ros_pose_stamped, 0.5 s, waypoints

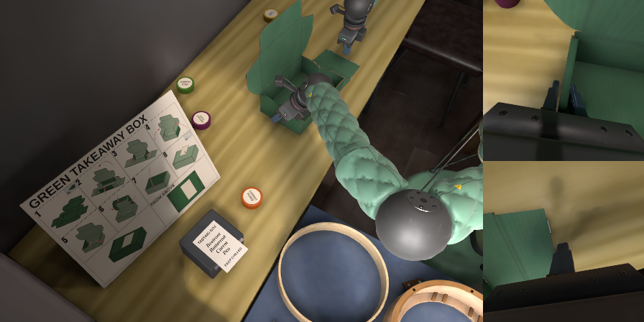R 650 -136 23, -3 -12 -99, -21 -97 12, 0. L 775 242 21, 50 -6 -87, -30 -95 -10, 19. Camera 575 997 976, 21 -49 -84, -92 -39 0
right_pose: {position: {x: 0.6501, y: -0.1365, z: 0.0228}, orientation: {x: 0.992, y: -0.107, z: -0.007, w: 0.061}}
right_gripper: {position: 0.0000}
left_pose: {position: {x: 0.7752, y: 0.2419, z: 0.0213}, orientation: {x: -0.953, y: 0.158, z: -0.258, w: 0.011}}
left_gripper: {position: 0.0191}

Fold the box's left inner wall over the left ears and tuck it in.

right_pose: {position: {x: 0.6506, y: -0.1356, z: 0.0200}, orientation: {x: 0.992, y: -0.109, z: -0.007, w: 0.059}}
left_pose: {position: {x: 0.7772, y: 0.2424, z: 0.0082}, orientation: {x: -0.948, y: 0.154, z: -0.278, w: 0.013}}
